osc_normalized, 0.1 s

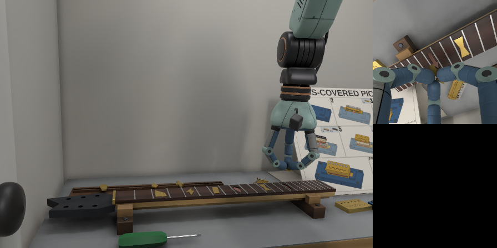R 238 -287 971, 1 0 -100, 97 -24 1, 6, tips 0 -10 132, 11 6 134, -10 4 133. Base. Camera 105 328 1157, 54 -83 -16, -83 -55 3

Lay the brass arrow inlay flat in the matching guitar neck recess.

[-0.004, 0.001, -0.001, 0.000, 0.000, 0.000, 1.00, 0.000, 0.000, 0.000, 0.000, 0.000, 0.000, 0.000, 0.000, 0.000, 0.000, 0.000, 0.000]
